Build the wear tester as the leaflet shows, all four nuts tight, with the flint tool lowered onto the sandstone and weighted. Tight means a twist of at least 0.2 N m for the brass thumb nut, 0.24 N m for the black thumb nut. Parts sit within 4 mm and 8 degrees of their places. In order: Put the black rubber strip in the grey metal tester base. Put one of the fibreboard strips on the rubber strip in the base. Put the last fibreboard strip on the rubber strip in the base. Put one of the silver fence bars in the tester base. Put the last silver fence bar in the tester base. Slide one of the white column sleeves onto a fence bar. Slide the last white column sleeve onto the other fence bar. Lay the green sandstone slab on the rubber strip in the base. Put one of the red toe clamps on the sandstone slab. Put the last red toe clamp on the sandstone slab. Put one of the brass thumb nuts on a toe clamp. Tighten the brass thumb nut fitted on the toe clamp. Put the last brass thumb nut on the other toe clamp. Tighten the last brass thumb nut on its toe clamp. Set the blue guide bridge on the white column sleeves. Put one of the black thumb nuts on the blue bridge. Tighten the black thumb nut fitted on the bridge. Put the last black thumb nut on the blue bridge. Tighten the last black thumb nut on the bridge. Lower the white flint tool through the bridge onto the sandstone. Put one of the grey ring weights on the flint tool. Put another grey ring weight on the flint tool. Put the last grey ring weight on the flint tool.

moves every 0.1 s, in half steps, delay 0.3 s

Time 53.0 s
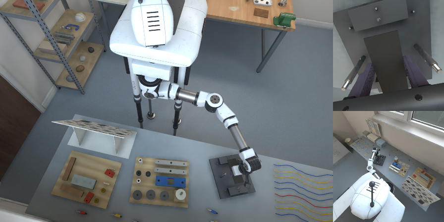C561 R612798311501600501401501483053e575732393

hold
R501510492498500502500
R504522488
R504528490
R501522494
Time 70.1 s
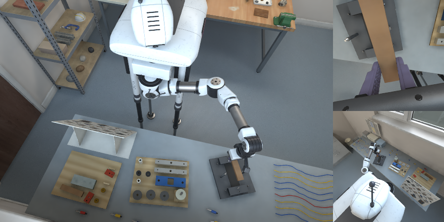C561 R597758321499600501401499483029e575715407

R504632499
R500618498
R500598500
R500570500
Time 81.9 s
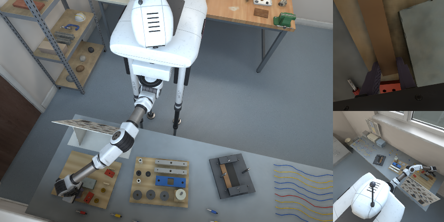C561 R385817289500600501533500595029e457729336

R500432500
R500420500
R500418500
R500426500
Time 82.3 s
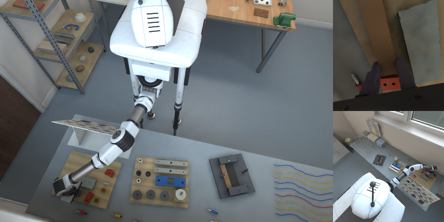C561 R385810289500600500533500595029e457726336

R500444500
R500462500
R500482500
hold
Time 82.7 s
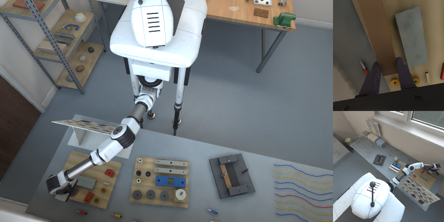C561 R385794289500600500533500594029e459718337

hold
hold
R510476502500496500500e517490497
R526454504500492500500e537474496
R563444510500484500500e576456492
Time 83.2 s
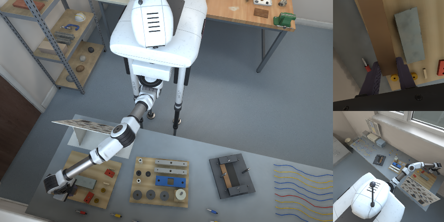C561 R385791289500600501533500594029e459715338

R596450518502476500500e611458488
R622462520502470500500e642474487
R630476523502468500500e652500490
R634486524502466500500e648510500
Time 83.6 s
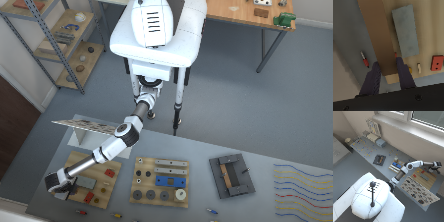C561 R391784290500600500527500596029e467710337

R634490524502466500500e642516511
R634490522500466500500e634504526
R636492524502466498500e628506535
R636490524502466498500e623508542
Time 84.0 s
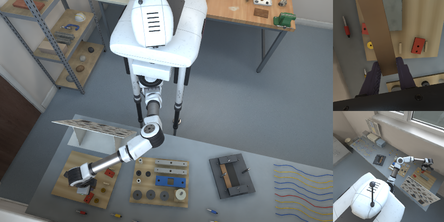C561 R416778294499600500505500600029e497708336

R634492524502466500500e617504553
R634492522500466500500
R634492524502464500500e602494571
R634490524502464498500e600516571
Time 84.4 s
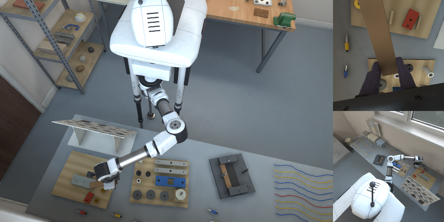C561 R444775299499600500481500598029e524709342

R634492524502466500500e593522576
R636492522502466500500e584508584
R634492524502466500500e572496591
R632490523500466498500e563498589
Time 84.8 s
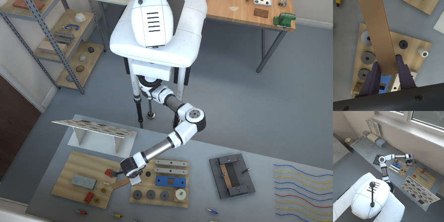C561 R472773304499600500458499591029e546709357

R634492524500466498500e554498590
R634492524500466500500
R634490524500468500500
R632490521502468498500
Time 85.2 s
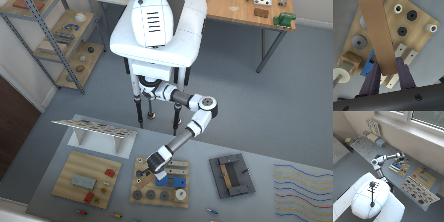C561 R499772308499600500437499578029e562710375

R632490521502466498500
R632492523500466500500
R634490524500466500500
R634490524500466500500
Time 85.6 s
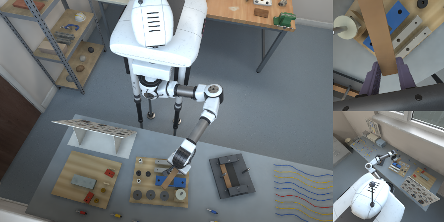C561 R527770313499600500420499561029e570710393

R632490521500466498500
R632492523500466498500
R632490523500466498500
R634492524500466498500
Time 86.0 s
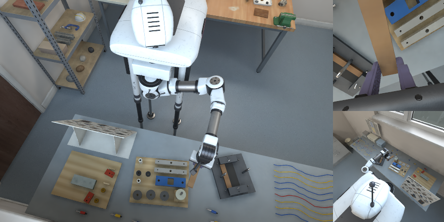C561 R555768318498600500408498539029e574711407

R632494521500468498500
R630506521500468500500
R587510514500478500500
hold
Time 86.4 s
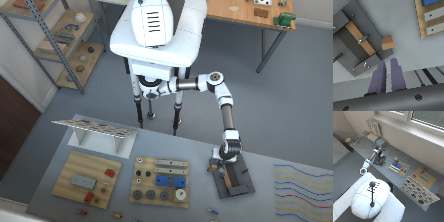C561 R582766322498600500401498515003e575711413

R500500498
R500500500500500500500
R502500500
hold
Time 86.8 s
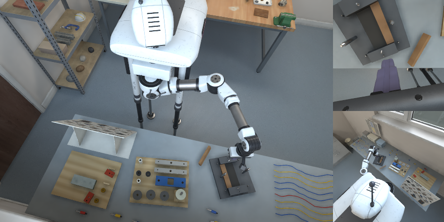C561 R601767325498600500400498500000e575714412

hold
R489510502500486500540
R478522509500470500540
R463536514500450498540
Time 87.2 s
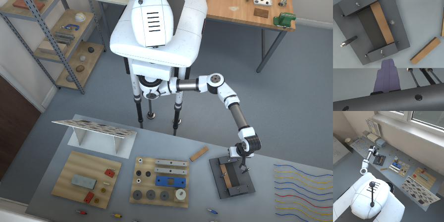C561 R601767326498600500400498499000e575714412

R450546518502434498540
R444554519502422500531
R442556521500418500500
R442558521500416500500
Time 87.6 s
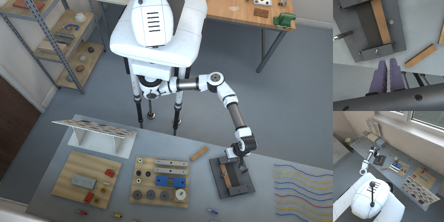C561 R597771327498600500402498480015e576714415

R440558521500416500500
R440558521500418498500
R442556521502418498500
R442556521500416500500
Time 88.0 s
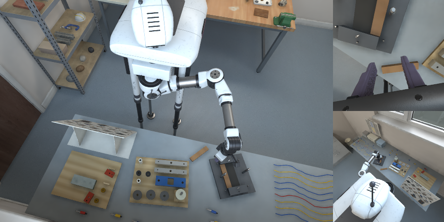C561 R585783331499600500429499430046e576713421

R442556521500416500500
R442556521500418500500
R442554519500420500500
R448550518500426500500
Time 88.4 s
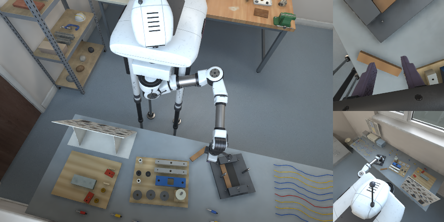C561 R572795335499600500480500402046e575712423

R455542515500438500500e502506490
R468530511500456500500e503508494
R481518507500470500500
R491510505
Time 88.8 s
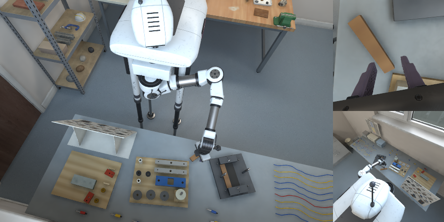C561 R561806340499600500536500407046e575711422

hold
R500500500500500500500
hold
R500502500
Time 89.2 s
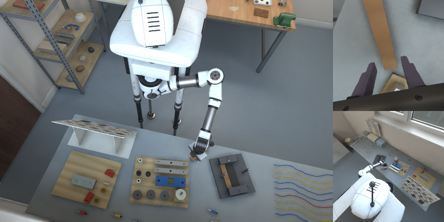C561 R556811341500600500557500418046e575712421

R496518497500498500500
R495532495
R497536495500498500500
R500530498
R500516500
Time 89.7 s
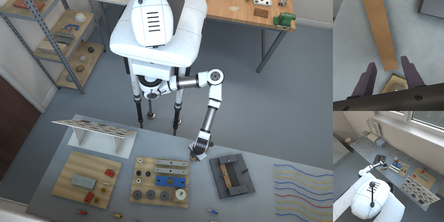C561 R555813341499600500558500418046e576713420

hold
hold
R500500500500500500460
R500500500500500500460
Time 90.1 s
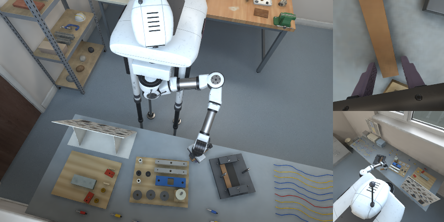C561 R555818341500600500558500419046e576716418

R500500500500500500460
hold
R500500500500500500460
hold
R500498500
R500486500
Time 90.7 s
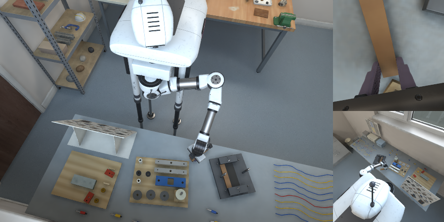C561 R555818341500600500558500419029e576716418

R500474500
R500472500
R500478500
hold
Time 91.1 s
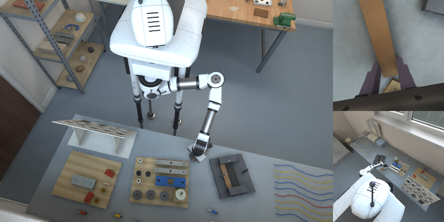C561 R555816341500600500558500419029e576716418

hold
hold
R504474501500502500500
R511444498500508500500
